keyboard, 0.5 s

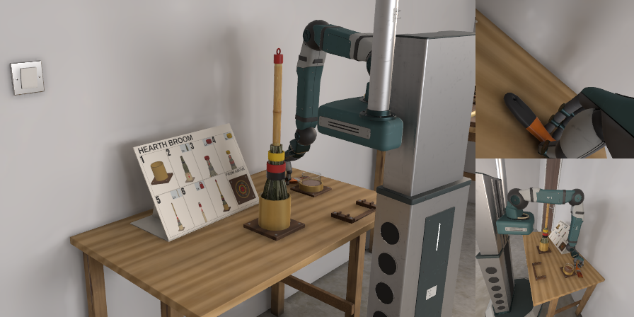R 181 703 1950, 5 100 4, -53 0 85, 13, tips 16 30 125, 22 58 126, 4 58 125. Base. Camera 719, 0 30 95, 100 0 0

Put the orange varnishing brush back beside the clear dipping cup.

> z42 thumb -2 -21 -1 index 0 26 -1 middle 0 22 0
